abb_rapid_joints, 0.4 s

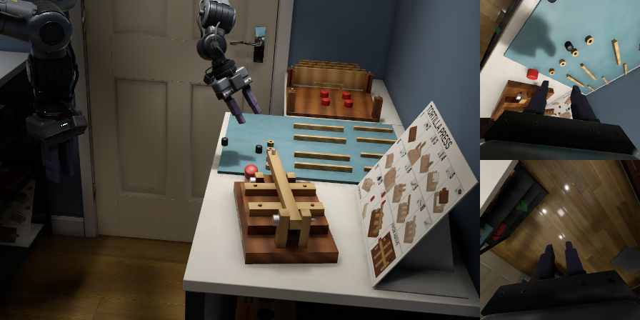R joints 102 63 -117 118 -73 -3 -27, 400 -331 204, 0 0 -100, -17 -99 0, 24. L joints 77 55 -104 110 -47 -43 99, 528 271 146, 55 6 -83, 44 82 35, 44. Torso joints 689. Base. Camera 1134 -1112 759, -37 82 -45, 90 43 5
T_ROB_R: MoveAbsJ [101.9,62.7,-117.0,117.8,-72.8,-2.6,-26.9], vmax, fine, tool0;
T_ROB_R: g_MoveTo 23.6;
T_ROB_L: MoveAbsJ [77.2,54.6,-104.2,110.5,-47.2,-43.2,99.5], vmax, fine, tool0;
T_ROB_L: g_MoveTo 44.0;
Set_torso [689.2];
Set_base [0.0,0.0,0.0];

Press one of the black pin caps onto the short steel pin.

T_ROB_L: MoveAbsJ [73.2,60.1,-102.6,111.9,-36.7,-46.4,105.5], vmax, fine, tool0;
Set_base [0.3,-0.1,0.0];
